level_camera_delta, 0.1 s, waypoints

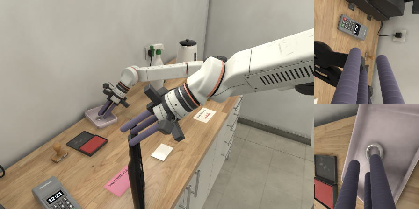R -269 645 968, -61 74 -28, -22 17 96, 20. L -65 369 465, -79 61 -1, -61 -79 -4, 29. Camera 680, 0 52 86, 100 0 0

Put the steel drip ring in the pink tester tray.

R502497500501500500500 L499509499499500498489
